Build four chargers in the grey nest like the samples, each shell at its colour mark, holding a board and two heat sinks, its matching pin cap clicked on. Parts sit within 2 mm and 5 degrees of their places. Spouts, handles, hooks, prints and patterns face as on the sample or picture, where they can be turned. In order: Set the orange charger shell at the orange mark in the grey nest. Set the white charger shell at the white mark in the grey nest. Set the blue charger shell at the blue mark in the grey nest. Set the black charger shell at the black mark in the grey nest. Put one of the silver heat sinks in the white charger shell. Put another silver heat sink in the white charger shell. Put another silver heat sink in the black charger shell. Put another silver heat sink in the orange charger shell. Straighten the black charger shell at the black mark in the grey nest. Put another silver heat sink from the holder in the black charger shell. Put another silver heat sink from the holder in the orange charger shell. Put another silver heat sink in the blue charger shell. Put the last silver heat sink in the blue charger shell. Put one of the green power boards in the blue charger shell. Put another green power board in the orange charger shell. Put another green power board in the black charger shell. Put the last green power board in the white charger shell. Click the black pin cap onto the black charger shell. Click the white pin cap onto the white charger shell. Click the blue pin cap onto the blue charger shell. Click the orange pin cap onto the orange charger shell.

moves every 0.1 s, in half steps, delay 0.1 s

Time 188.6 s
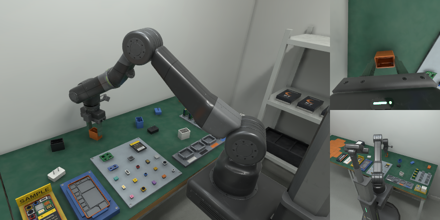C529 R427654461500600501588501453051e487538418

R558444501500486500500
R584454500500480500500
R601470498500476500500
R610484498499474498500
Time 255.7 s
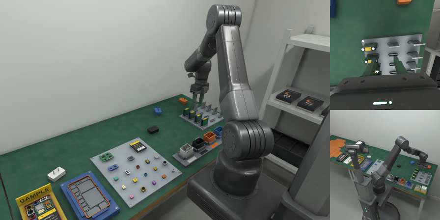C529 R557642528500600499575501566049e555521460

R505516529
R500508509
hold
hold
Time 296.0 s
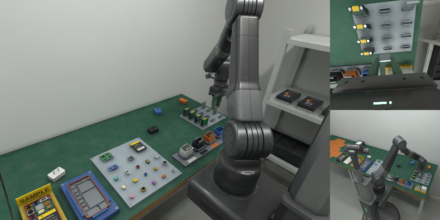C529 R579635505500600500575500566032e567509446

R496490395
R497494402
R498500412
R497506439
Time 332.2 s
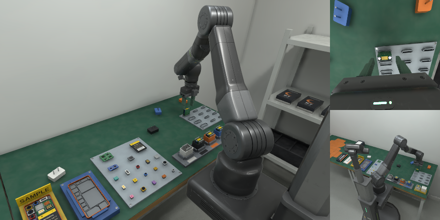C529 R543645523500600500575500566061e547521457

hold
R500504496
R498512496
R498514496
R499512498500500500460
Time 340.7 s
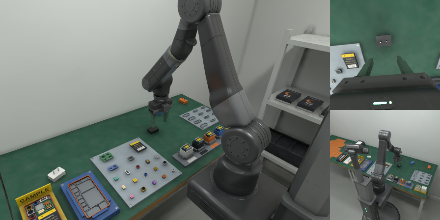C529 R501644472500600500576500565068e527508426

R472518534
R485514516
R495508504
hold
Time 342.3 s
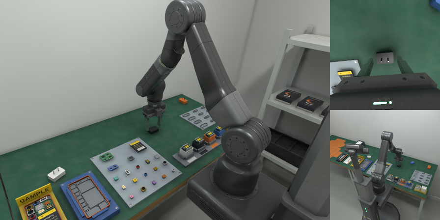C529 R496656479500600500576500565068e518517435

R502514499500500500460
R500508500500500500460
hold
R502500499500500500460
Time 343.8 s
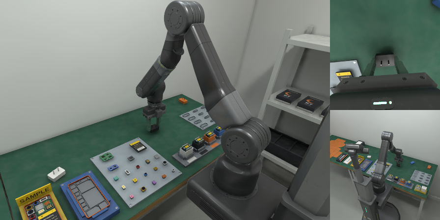C529 R496655478500600500576500565051e518518435

R559440465496500500500
R576450455493498499500
R585464450493498499500
R589474446492500497500
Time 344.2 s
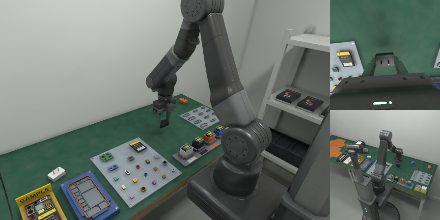C529 R510643470500600496576503566051e529507428

R591480445492498497500
R591480445493498499500
R589482446493500499500
R590484448492500497500
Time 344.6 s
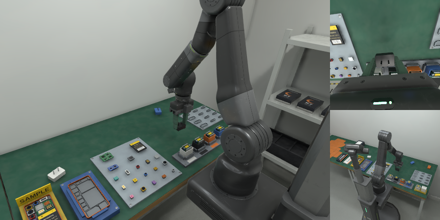C529 R530638459500600491575506566051e542500421

R583488451492498497500
R572494456493498499500
R551504469
R529510482497500499500
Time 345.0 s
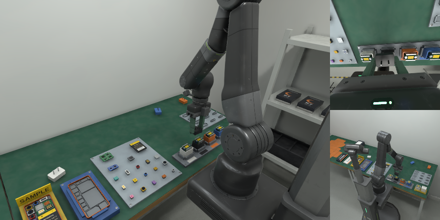C529 R547636449501599486575509566051e551496416

R512508492
hold
hold
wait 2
R498500501
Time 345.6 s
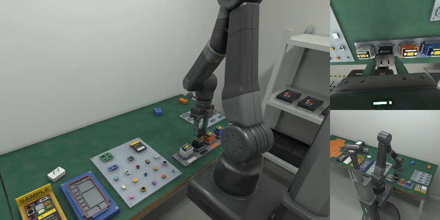C529 R549638447502599485575509566051e552496417

R498502501
hold
hold
hold
R501504497
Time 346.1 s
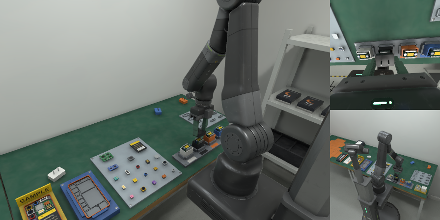C529 R549638448502599485575509566051e552496417

R503512496
R504514498
R504514498
R502514499
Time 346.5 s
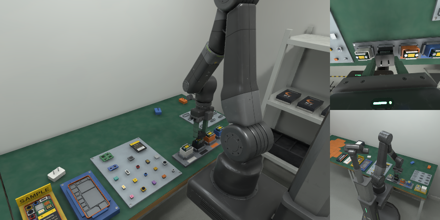C529 R549641447502599485575509566051e551497419

R501514497
R501512497
R499508498
R500504496
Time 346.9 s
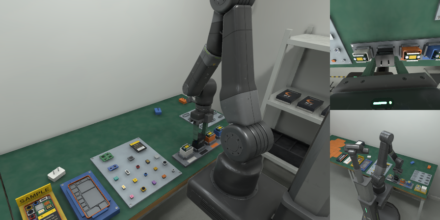C529 R549644447502599485575509566051e549499423

hold
R500500496509500500500
R500502496516500501500
R501504497521500503500
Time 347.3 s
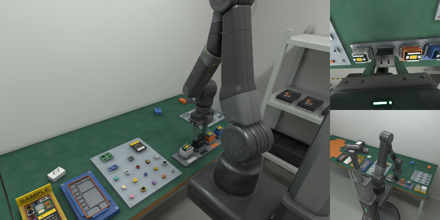C529 R549644447502599489575506566051e548499422

R501506502519500502500
R501506502512500501500
R500508500
hold
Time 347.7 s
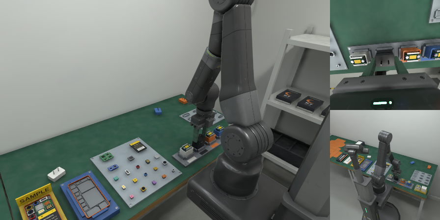C529 R550646447500600500575500566051e547498420

hold
hold
hold
hold
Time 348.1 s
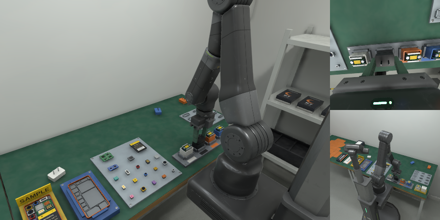C529 R549646447500600500575500566051e547499421

hold
hold
R500508500
R502514499
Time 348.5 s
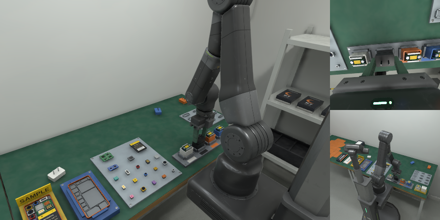C529 R549646447500600500575500566051e547499421

R501518497
R500524500
R500526500
R500524500
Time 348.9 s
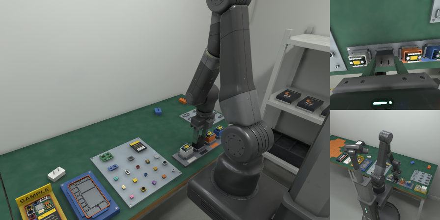C529 R550647447500600500575500566051e546499422

R500516500
R500508500
R500498500
R500490500
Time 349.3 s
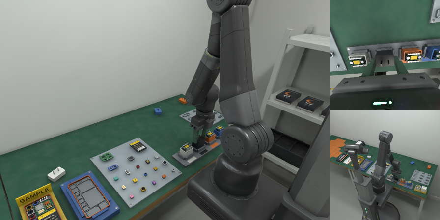C529 R550647447500600500575500566051e546499422

R499490498
hold
R502498499
hold
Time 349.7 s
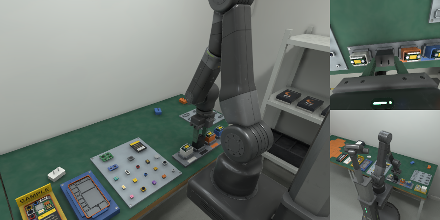C529 R549646447500600500575500566051e547498420

hold
R499504498
R499508498500500500512
hold
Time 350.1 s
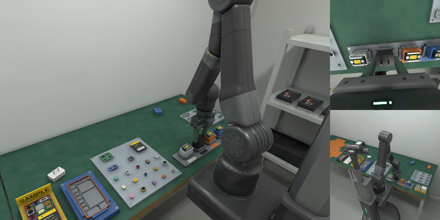C529 R550646447500600500575500566051e547498421

R500500500
hold
hold
hold
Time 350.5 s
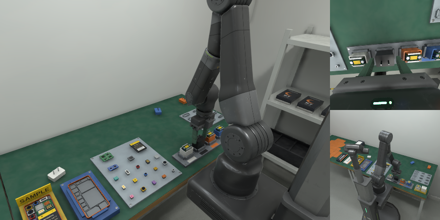C529 R549647447500600500575500566063e546499422

R500498500
R500488500
R499472498
R498454496
R491442495500498500505
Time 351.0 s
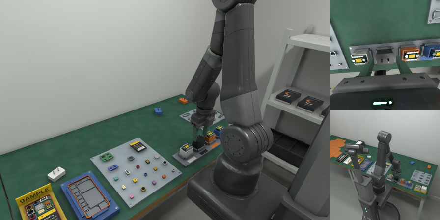C529 R549642447500600500575500566063e549497418

R462452485
R432470475500496500500
R412486469500494500500
R401498465500494500500
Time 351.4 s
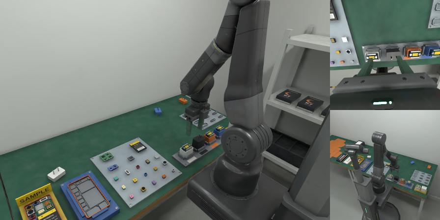C529 R539633443500600501573499568068e554493404

R399506464498494501500
R399510464498494501500
R399510464498494501500
R399510464499494503500
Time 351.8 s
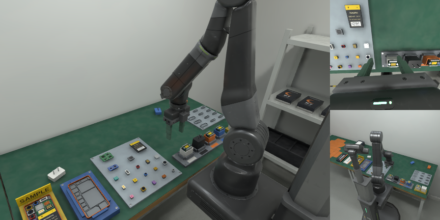C529 R517634435501600500570499571068e545494401

R397510465501494502500
R397510465500494500500
R399510464498494501500
R400510464499494503500
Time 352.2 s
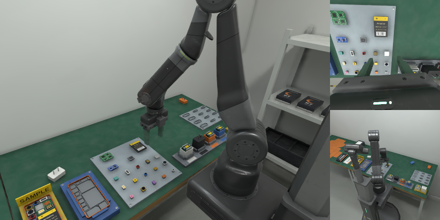C529 R495636428501600501567499574068e533497398

R401510465499494503500
R399510466498494501500
R399510466500494500500
R401508465501494502500
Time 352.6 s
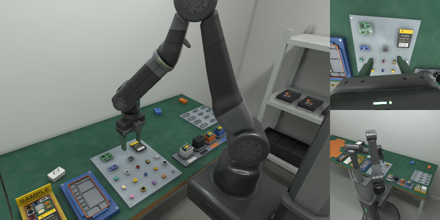C529 R473639420501600500563499577068e520503395

R401508465499494503500
R401508465498494501500
R401508465498494501500
R404508466501494502500
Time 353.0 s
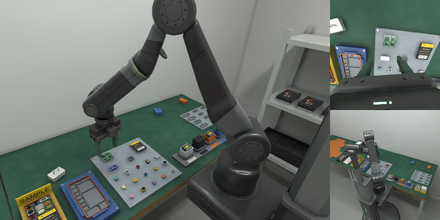C529 R450641412501600500560499580068e508510391

R404506466501494502500
R403506464499494503500
R401508465498494501500
R404510466500494500500
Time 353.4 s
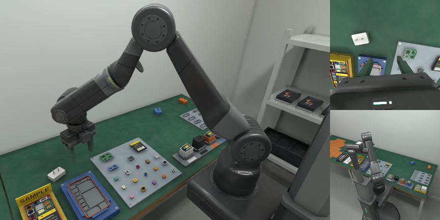C529 R429642405500600500556500583068e496520387

R410514470501494502500
R423518473499494503500
R448518480
R472516489
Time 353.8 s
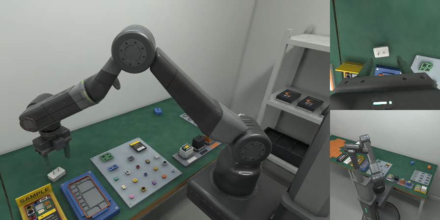C529 R410646398501600500552500585068e485532383

R491508495
R500502500
hold
hold
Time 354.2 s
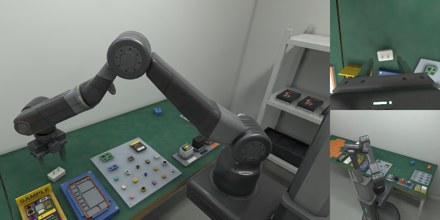C529 R407648397500600500552500585068e482536383

R502498499
hold
R504496498
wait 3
R504508500500498500500
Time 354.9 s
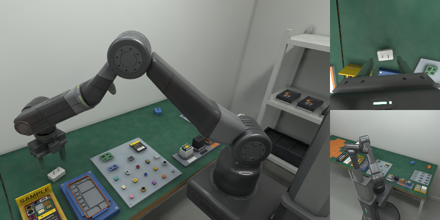C529 R407648397500600500552500585068e482536383

R504518500
R504530500500496500500
R504538500500494500500
R504534500
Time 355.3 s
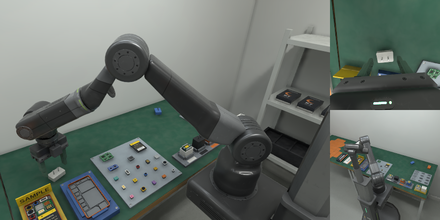C529 R408653397500600500550500586068e481538383

R504524498501498502460
R504514498501498502460
R502506499500500500460
R503500501500500500460
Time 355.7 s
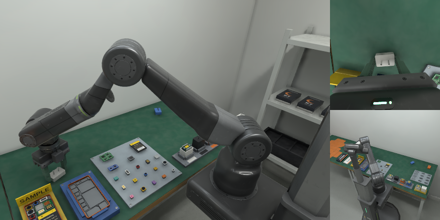C529 R408658397500600500549500587051e479541382

R503500501500500500490
R503500501500500500490
R503500501500500500490
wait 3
R503488501
R507472501
R523452507500502500500
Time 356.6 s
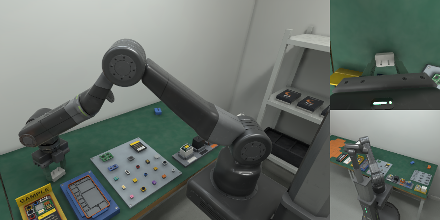C529 R408658397500600500549500587051e479541382

R545440511498504501500
R569444520497506499500
R588458526497506499500
R598474528497506499500
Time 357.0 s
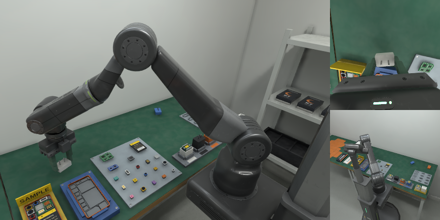C529 R417647400500600499551501586051e487529384

R602482527496508497500
R602488528496508497500
R602490528497508499500
R602490528497508499500
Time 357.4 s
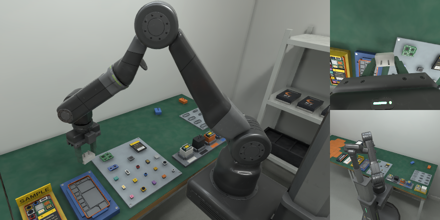C529 R438643406501600496556503583051e499517388

R602488528496508497500
R601488529496508497500
R601490529497506499500
R602490528497506499500
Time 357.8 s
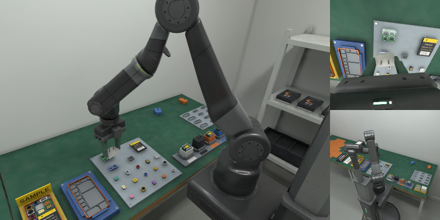C529 R460641412501600494561504579051e511508393

R602490528496508497500
R601490529496508497500
R601490529497508499500
R601490529497508499500
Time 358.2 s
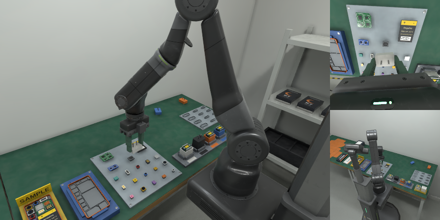C529 R482639419501600491565506576051e523502397

R602490528496508497500
R601490529496508497500
R601490529497508499500
R601492529497506499500
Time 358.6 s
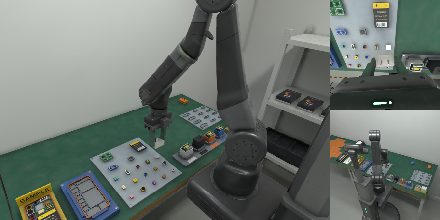C529 R504637425501599488570508571051e535497401

R601494529496506497500
R593498527498506496500
R580502524499506498500
R554510516499504498500
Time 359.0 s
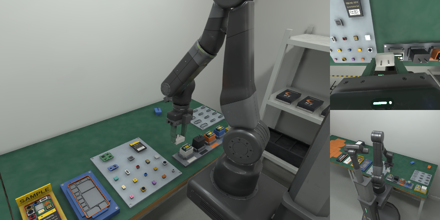C529 R526636431501599486573509568051e545494404

R531514509
hold
R503502501
hold
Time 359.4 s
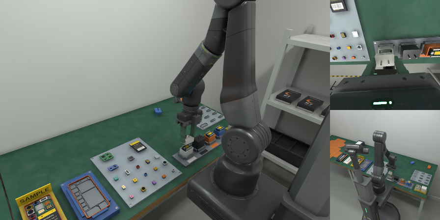C529 R534638434502599485574509566051e546495408

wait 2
R500500500
R498502501
hold
R500500500
hold
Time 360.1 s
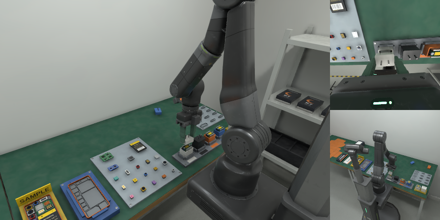C529 R533638434502599485574509566051e546495408

hold
R502506499
R504512498
R505514496500502500500
R505514496
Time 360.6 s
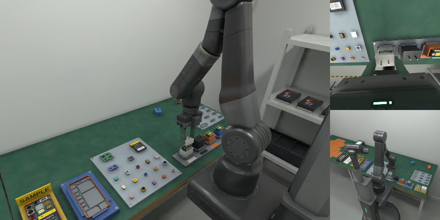C529 R534640434502599485575509566051e545496409

R504514498
R502514499
R500512500
R499508498
